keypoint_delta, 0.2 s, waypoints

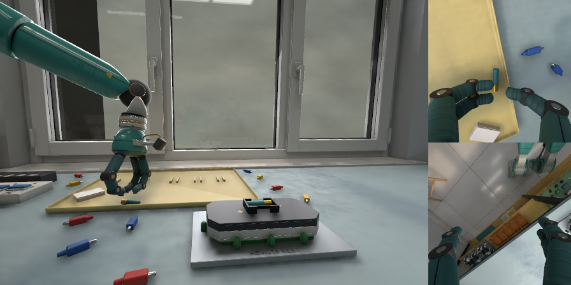R 369 -54 -30, 0 100 0, -83 0 56, 126, tips 0 -75 146, 12 74 147, -12 74 147. L -197 155 369, -4 98 -21, -18 -22 -96, 17, tips 0 18 129, 12 -17 130, -12 -17 130. Base. Head 34 6. Camera 183, 0 10 100, 100 0 0

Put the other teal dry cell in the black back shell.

R500500500 L502507499501501507499499498t500500500i500500500m500500500 B500500500
